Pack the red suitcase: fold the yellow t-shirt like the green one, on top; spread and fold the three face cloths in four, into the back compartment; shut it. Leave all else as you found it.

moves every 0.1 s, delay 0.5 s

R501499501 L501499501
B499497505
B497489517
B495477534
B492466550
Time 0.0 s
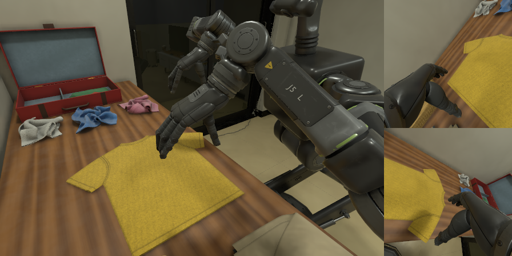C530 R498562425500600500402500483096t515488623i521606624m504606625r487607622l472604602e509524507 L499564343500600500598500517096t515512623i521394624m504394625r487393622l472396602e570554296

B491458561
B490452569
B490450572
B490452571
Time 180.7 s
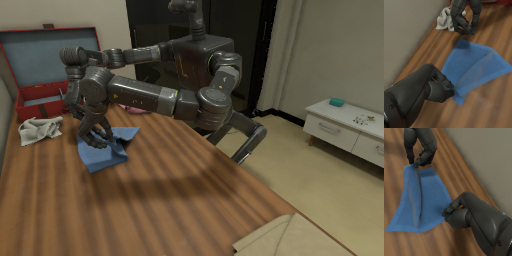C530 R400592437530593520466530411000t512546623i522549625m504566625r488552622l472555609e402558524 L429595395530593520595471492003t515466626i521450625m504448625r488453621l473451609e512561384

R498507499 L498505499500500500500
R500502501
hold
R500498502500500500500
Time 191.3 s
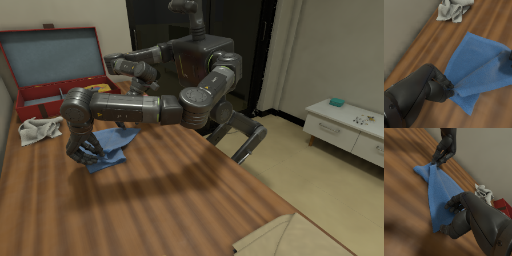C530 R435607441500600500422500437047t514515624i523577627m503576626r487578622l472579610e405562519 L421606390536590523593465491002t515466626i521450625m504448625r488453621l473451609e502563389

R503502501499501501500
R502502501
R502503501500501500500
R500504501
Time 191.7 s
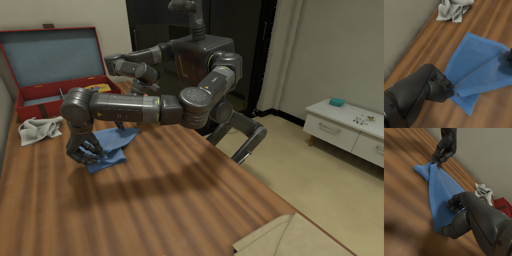C530 R436608441500600500422499438052t514513624i522580625m504579625r488579621l472582609e405563519 L421606390536590523593465491002t515466626i521450625m504448625r488453621l473451609e502563389

R500505501
R500505501
R500506501
R500506501
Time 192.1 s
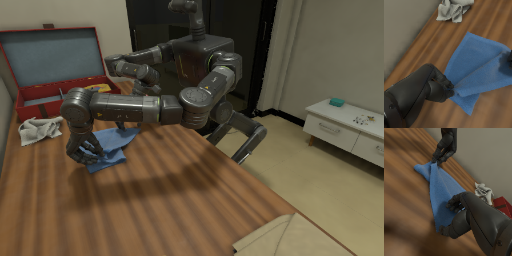C530 R437609441498600499421498439050t515514624i521579625m504579625r488579621l472582609e406564518 L421606390536590523593465491002t515466626i521450625m504448625r488453621l473451609e502563389

R500506501
R500504502
hold
Rt500501500
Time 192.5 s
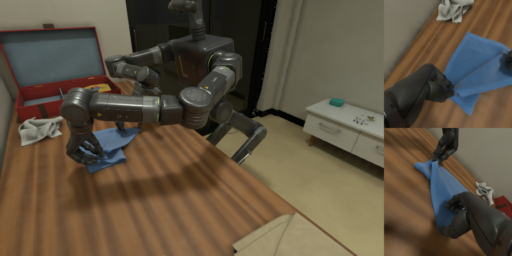C530 R437611441499600500420499440050t515514624i521579625m504579625r488579621l472582609e406565518 L421606390536590523593465491002t515466626i521450625m504448625r488453621l473451609e502563389

hold
hold
Rt500505500i500496500m500496500r500496500l500496500
R500502501i500495500r500495500l500495500
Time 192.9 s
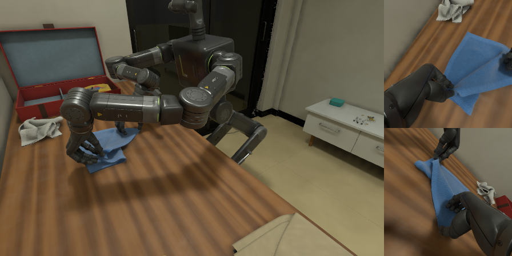C530 R437613441499600499420498440050t515514624i521579625m504579625r488579621l472582609e406566518 L421606390536590523593465491002t515466626i521450625m504448625r488453621l473451609e502563389

Rm500495500l500495500
Rt500505500i500495500m500496500r500495500l500495500
Ri500495500m500496500r500495500l500495500
Ri500495500m500496500l500495500
Rt500505500i500494500m500496500r500495500l500495500
Ri500494500m500496500r500495500l500495500
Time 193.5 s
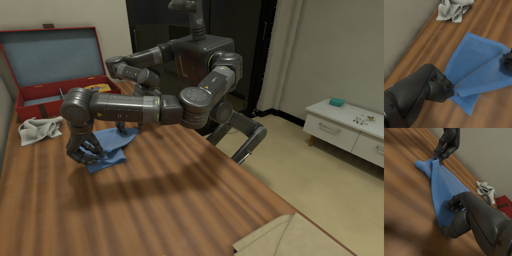C530 R437613441499600499420498440046t515516624i521576625m504576625r488576621l472578609e406566518 L421606390536590523593465491002t515466626i521450625m504448625r488453621l473451609e502563389

Rt500505500i500494500m500496500l500495500
Rt501505500i500493499m500496500r500495500l500495500
Rt501506500i500493499m500496500r500495500l500495500
Rt501506500i500493499m500496500l500495500
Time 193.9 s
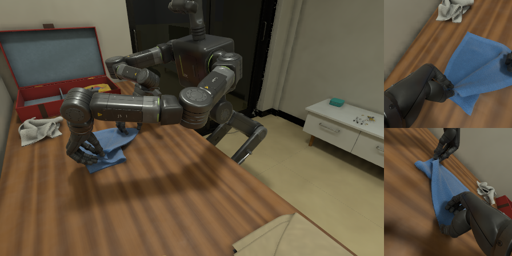C530 R437613441499600499420498440040t515517624i521573626m504573625r488571621l472573609e406566518 L421606390536590523593465491002t515466626i521450625m504448625r488453621l473451609e502563389

Rt500506500i500494500m500496501r500495500l500495500
Rt500506500i500494500m500496501r500495500l501495500
Rt500507500i500494500m500495500l501494500
Rt500507499i500492499m500494499r500495500l500495500
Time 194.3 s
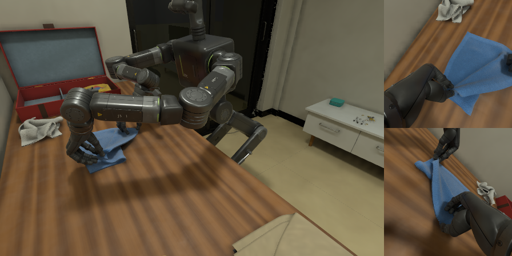C530 R436613441499600499420498440032t514521625i521568626m504568625r488565621l472566609e406566518 L421606390536590523593465491002t515466626i521450625m504448625r488453621l473451609e502563389

Rt500507499i500492499m500494499r500495500l500495500
Rt500506500i499492499m500494500l500495500
Ri499497499m500495500r500495500l500495500
Rt500504500m500494500r500495500l500495500
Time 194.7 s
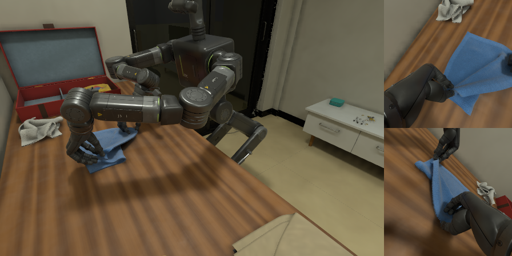C530 R436613441499600499420498440023t515526625i521564626m504564626r488559622l472560609e406566518 L421606390536590523593465491002t515466626i521450625m504448625r488453621l473451609e502563389

Rt501506500m500494499r500495500
Rt501506499m500493499r500496500
Rt500506500m500499499
Rt500506500
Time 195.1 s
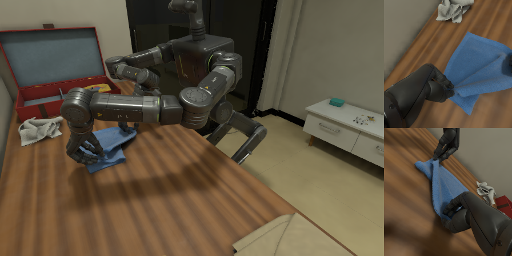C530 R436613441498600499420498440012t515532624i522560626m504559626r488554622l472554609e406566518 L421606390536590524593465491002t515466626i521450625m504448625r488453621l473451609e502563389

hold
Rt500507500
Rt500507500
Rt501506498i500496499m500498499r500503500l500504500
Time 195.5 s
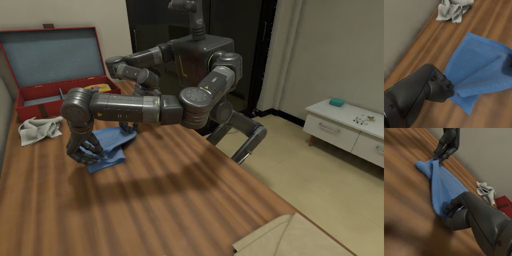C530 R436613441498600499420498440004t515538625i521558626m504555626r488548622l472549609e406566518 L421606390536590524593465491002t515466626i521450625m504448625r488453621l473451609e502563389

Rt501511496i500492498m500494498r500501500l500502500
Rt501513495i500491498
hold
Rm500494498
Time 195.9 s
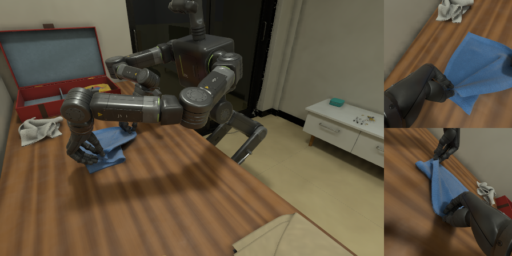C530 R437613441498600499420498439002t515541625i521559626m504557626r488547622l472549609e406566518 L421606390536590524593465491002t515466626i521450625m504448625r488453621l473451609e502563389

hold
hold
R500503502
hold
hold
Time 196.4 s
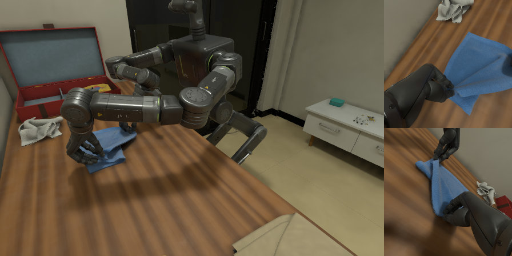C530 R436613441498600499420498440000t515544625i521556626m504556626r488549622l472551609e406566518 L421606390536590524593465491002t515466626i521450625m504448625r488453621l473451609e502563389

hold
R499503502
hold
hold
hold
hold
R499503502
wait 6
R499500502
R499498502
R498494502501499499500
R499490502 L500498501
R499488502
R499488502500499500500e498491501
R499490501
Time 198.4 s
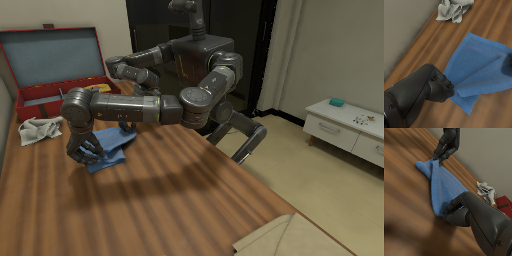C530 R436613441499600499420498439000t515544625i522556626m504556626r488549622l472551609e406566518 L421606390536590524593465491002t515466626i521450625m504448625r488453621l473451609e502563389

R499492501
hold
hold
hold
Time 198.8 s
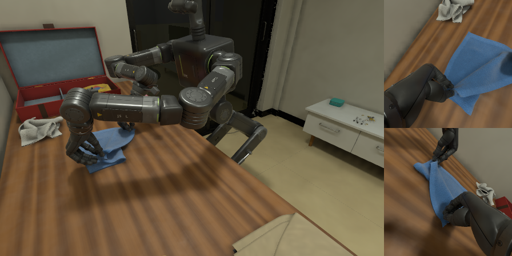C530 R435610441499600500421499439000t515546624i522555626m504556626r488549622l472551609e406565518 L421606390536590523593465491002t515466626i521450625m504448625r488453621l473451609e502563389

R498496502500498499500
R496493503500496500500
R492489503500495500500
R490488503500494500500
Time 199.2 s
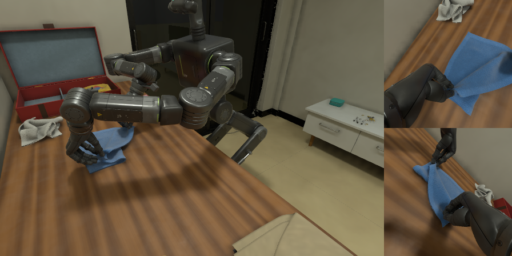C530 R435607441499600500421500438000t515546624i522555626m504556626r488549622l472551609e405563519 L421606390536590523593465491002t515466626i521450625m504448625r488453621l473451609e502563389

R488487503500493500500
R488487503500492500500
R487488503500492499500
R485489502500492498500
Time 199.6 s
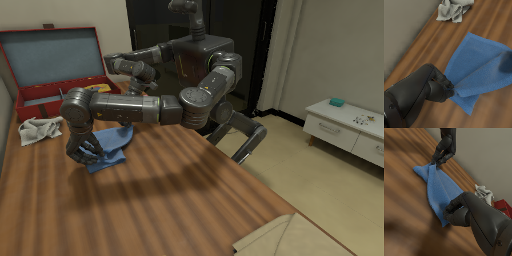C530 R434606441500600500424500436000t515546624i522555625m504556626r488549622l472551609e405562520 L421606390536590523593465491002t515466626i521450625m504448625r488453621l473451609e502563389

R484491501500492498500
R484491500501492498500
R484492499501493497500
R484492499501493497500
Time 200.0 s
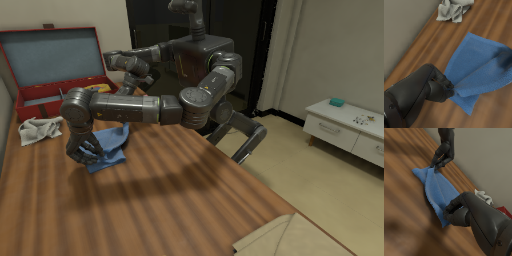C530 R429601442500600500430500428000t515546624i522555625m504556626r488549622l472551609e402559525 L421606390536590523593465491002t515466626i521450625m504448625r488453621l473451609e502563389

R484493499501493497500
R484494498501493498500e498495507
R484494497501493498500
R484495497501494498500
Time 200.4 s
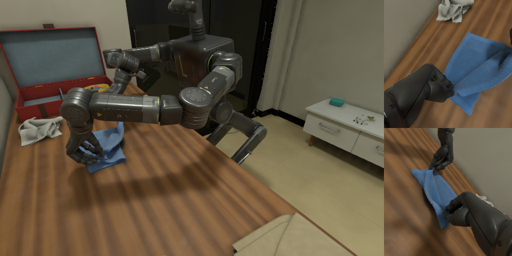C530 R423598442503600502438503421000t515546624i522555625m504556626r488549622l472551609e400558530 L421606390536590523593465491002t515466626i521450625m504448625r488453621l473451609e502563389

R487497498500495498500
R491498499500496499500
R496499500
hold
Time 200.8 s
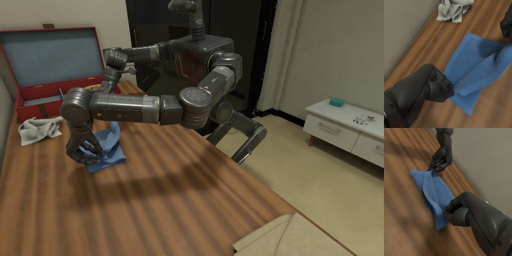C530 R418596441506600504445506416000t515546624i522555625m504556626r488549622l472551609e399557533 L421606390536590523593465491002t515466626i521450625m504448625r488453621l473451609e502563389

hold
hold
hold
hold
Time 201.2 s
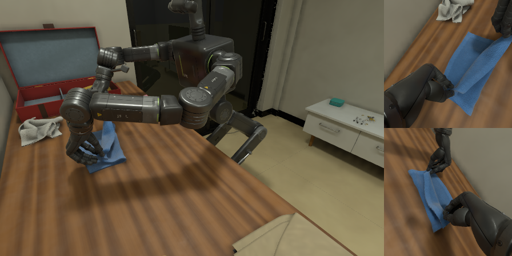C530 R412595440508600505452509412000t515546624i522555626m504556626r488549622l472551609e399556535 L421606390536590523593465491002t515466626i521450625m504448625r488453621l473451609e502563389

hold
R497499500501499498500 L501498501500500499500
R493499499501499497500 L500498501501500499500
R487500497502498496500 L500498501501500498500
R485500496502498495500 L500499500502500498500
R483501495503497494500 L500498500502500497500
R483501496503497494500
R483502496503497494500 L500498501501500497500
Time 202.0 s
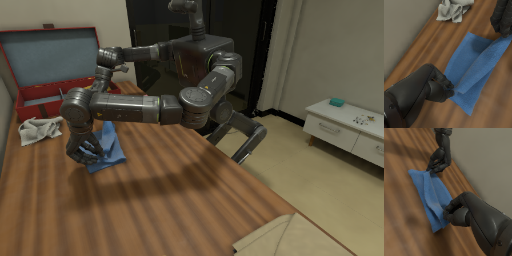C530 R412595440508599506453509412000t515546624i522555626m504556626r488549622l472551609e399556535 L421606390537590524593465491002t515466626i521450625m504448625r488453621l473451609e502563389

R484502495503497494500 L501499500501500497500
R484503495503497494500 L500498500502500497500
R484504494503497494500 L500498500502500498500
R485506495504498493500 L501498500502500498500
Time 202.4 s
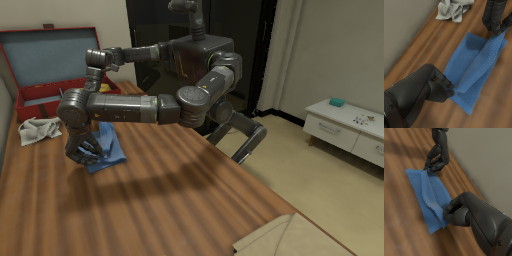C530 R406595438515598509456515411000t515546624i522555625m504556626r488549622l472551609e399557533 L421606389539588526592462490002t515466626i521450625m504448625r488453621l473451609e499563390

R485507494504499493500 L501498501501500497500
R486509495504500493500 L500498501501500497500
R487510496504500494500 L500498501501500497500
R489512497504500494500 L501498500502500498500
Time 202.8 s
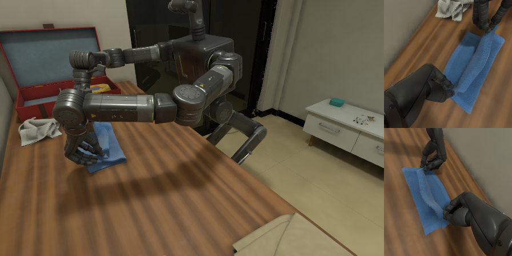C530 R400596436523596515462523410000t515547624i522555625m504555626r488549622l472551609e401558528 L421606389542586528591459489002t515466626i521450625m504448625r488453621l473451609e497562391

R491512496504500495500 L501498500501500498500
R493510497503500496500 L500498501501500498500
R495507498502500497500
L501499501
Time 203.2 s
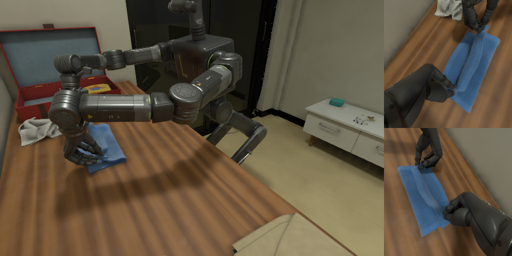C530 R394599433532593520466531411000t515547624i522555625m504555626r488549622l472551609e404559521 L421606389545584530589456488002t515466626i521450625m504448625r488453621l473451609e494561393

hold
hold
hold
hold
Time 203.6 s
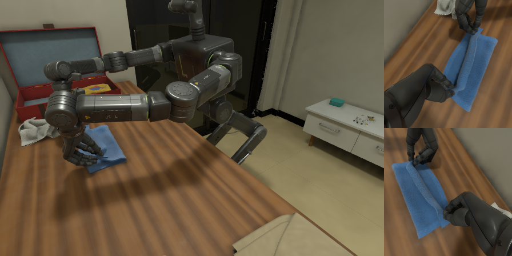C530 R390604431539589525469539413000t515547624i522555625m504555626r488549622l472551609e408559513 L421605388548582531588454487002t515466626i521450625m504448625r488453621l473451609e492560394

hold
R501499502
hold
hold
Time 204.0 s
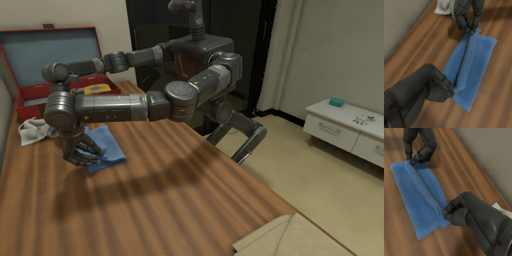C530 R389605431540588526470540413000t515547624i522555625m504555626r488549622l472551609e410559511 L421605388548582531587453487002t515466626i521450625m504448625r488453621l473451609e491560395

hold
Ri499495498
Rt500503499i499498499m500498499r499504500l500503500 Lt501483494i499504498m500500499r500496501l499496501
Rt500490501i500506500m500506500r499511501l499510501 Lt501496498i500493501m500491501r499489501l498488501
Rt500482500i500511499m500512499r500515500l499516501 Lt500507498i500484501m500488500r499477502l499482501
Rt501484500i500512500r500518501l500516500 Lt501510499i500482501m500486501r500481501l500484500
Rt500484500i500510500m500509500r501511499 Lt501512499i499482498m500489500r501490499
Rr500507499l501506499 Lt500506500i500491498r501496499l501493499
Li500497499m500497500r500499499
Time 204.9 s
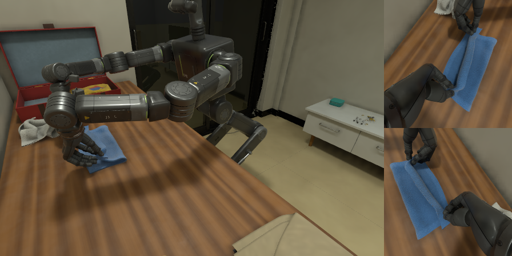C530 R389605431540588526469540413000t515546624i521556626m504555626r487550622l472553609e409559511 L421605388548582531587453487003t515466626i521450625m504447624r488451622l472449609e491560395

hold
hold
hold
hold
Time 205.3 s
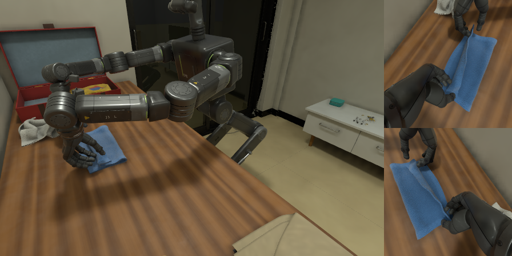C530 R389605431540588526469540413025t515528624i521568625m504568625r488568622l472570610e409559511 L421605388548582531587453487029t515475624i521431626m504432625r487432622l472432610e491560395

hold
R498498501499500502500 L498498500499500501500
R495498499497500504500 L495497497497500504500
R491497498495500507500 L492496493495500507500
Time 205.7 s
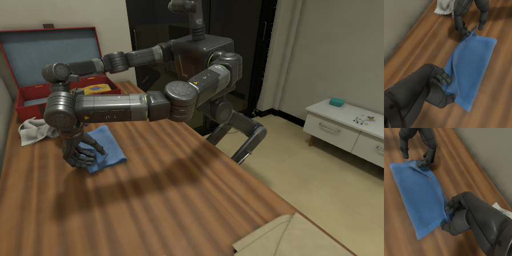C530 R389605431540588526469540413030t515524625i521569625m504569625r487570621l472571609e409559511 L421605388548582531587453487031t515476624i521430625m504430625r487431622l472428609e491560395

R489496498494500509500 L491495490494500510500
R489494500494500510500 L493494490493500511500
R490493501493500510500e491498515 L496493490493500512500
R491491503493500510500 L499491491492500512500
R492488505493500510500 L501489491492500512500
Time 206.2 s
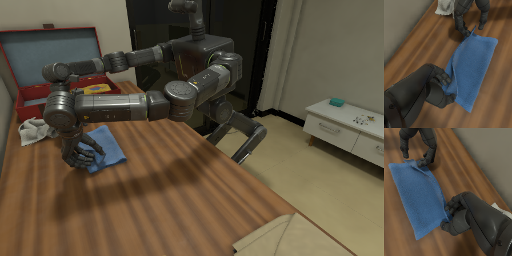C530 R389605431539589526469539413030t515524625i521569625m504569625r487570621l472571609e409559511 L420605388548582531588454488031t515476624i521430625m504430625r487431622l472428609e491560395

R493485507494500510500 L503486491493500511500
R493483508494500509500 L505483491493500511500
R494482508494500508500 L506482491493500510500e521495490
R495482508495500507500 L506481492494500509500
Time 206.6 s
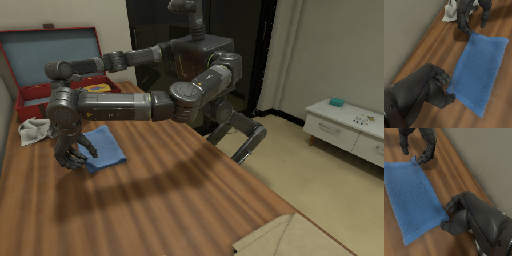C530 R384604430526595517465526410030t515524625i521569625m504569625r487570621l472571609e406559516 L416604383534591523594467491031t515476624i521430625m504430625r487431622l472428609e496560392

R497485508496500506500 L506483493496500507500
R498489506497500504500 L504487496497500505500
R499494504 L503493498498500503500
hold
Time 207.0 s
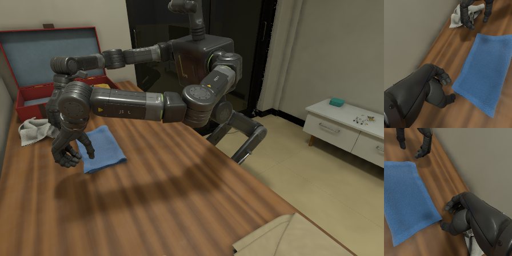C530 R380599431513599509462513408030t515524625i521569625m504569625r487570621l472571609e402558525 L416599378520597513598481494031t515476624i521430625m504430625r487431622l472428609e505561387

hold
hold
R501496507500501500500t500499500i500501500m500502500r500501500l500501500 L499499505500502500500t500502500i500498500m500498500r500497500l500498500
R502493512500502501500t500494500i500506500m500507500r500507500l500507500 L498499509500505501500t500507500i500493500m500493500r500492500l500492500
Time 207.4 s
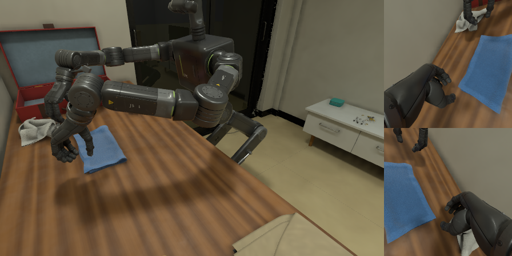C530 R378594433505600503461505408030t515524625i521569625m504569625r487570621l472571609e400556531 L418593375509599506599491495031t515476624i521430625m504430625r487431622l472428609e512559384

R503489519499503501500t500493500i500507500m500508500r500507500l500508500 L497499514499509502500t500513500i500487500m500487500r500488500l501490500
R505487523499503501500r500506500 L497498516499512502500t500517500i500484500m500484500r500486500l500483500
R506486525499503501500 L496499518499513502500t500518500i500482500m500482500r500484500l500483498
R507487525500504501500e496492523 L496500518500512501500t500513500i500487500r500486500
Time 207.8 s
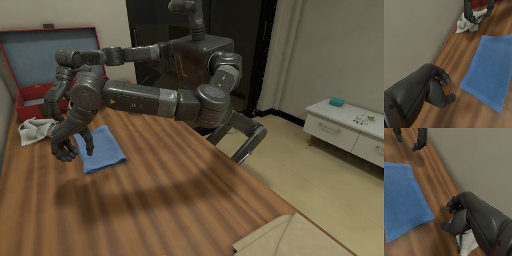C530 R378593433504600503461504408030t515524625i521569625m504569625r487570621l472572609e400556531 L418593375508599506600492495031t515476624i521430625m504430625r487430622l472428609e513559384

R507488525500504501500 L497501518500512502500l500495498
R507488526500504501500 L498501518500512502500
R508489526499504501500 L498501518499513502500t500501500
R509489526499504501500 L497501519499513502500
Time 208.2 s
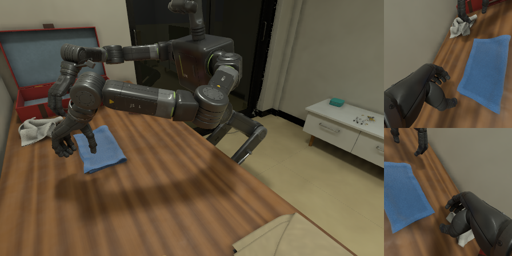C530 R379589441503600502458503410043t515518625i521576625m504577625r487577621l472579609e398555538 L417593379507600504598494482059t515490624i521416625m504416625r487417622l472413610e512560384

R510491526500504501500 L497501518500513502500
R510493526500504501500 L498502518500512502500
R510494526500504501500 L499502518500512502500
R510495527500504500500 L499502519499513502500
